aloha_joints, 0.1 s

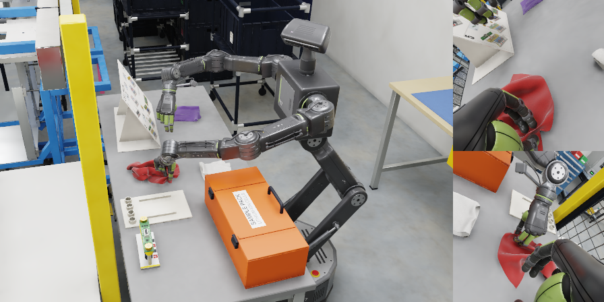R joints 85 36 -79 76 104 -65 -34, 570 -121 143, 0 0 -100, 34 94 0, 39, tips 15 20 124, 24 74 125, 6 74 126, -10 40 66, -21 39 59. L joints 80 15 -93 41 121 -62 -68, 612 68 13, 0 3 -100, -12 99 3, 8, tips 16 -38 121, 23 -61 123, 6 -62 123, -10 -40 60, -21 -39 54. Torso joints 419. Base. Camera 838 1737 1257, -23 -80 -55, -97 25 3
[1.389, 0.258, -1.620, 0.716, 2.107, -1.078, -1.189, 0.08, 0.016, -0.038, 0.121, 0.023, -0.061, 0.123, 0.006, -0.062, 0.123, -0.010, -0.040, 0.060, -0.021, -0.039, 0.054, 1.481, 0.633, -1.377, 1.327, 1.812, -1.138, -0.602, 0.41, 0.015, 0.020, 0.124, 0.024, 0.074, 0.125, 0.006, 0.074, 0.126, -0.010, 0.040, 0.066, -0.021, 0.039, 0.059, 0.419, 0.000, 0.000, 0.000]

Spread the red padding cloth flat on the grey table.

[1.385, 0.254, -1.621, 0.706, 2.106, -1.079, -1.195, 0.15, 0.016, -0.034, 0.123, 0.023, -0.063, 0.124, 0.006, -0.063, 0.124, -0.010, -0.040, 0.058, -0.021, -0.040, 0.053, 1.480, 0.632, -1.377, 1.324, 1.812, -1.139, -0.604, 0.41, 0.015, 0.019, 0.124, 0.024, 0.074, 0.125, 0.006, 0.075, 0.125, -0.010, 0.040, 0.065, -0.020, 0.039, 0.059, 0.419, 0.000, 0.000, 0.000]
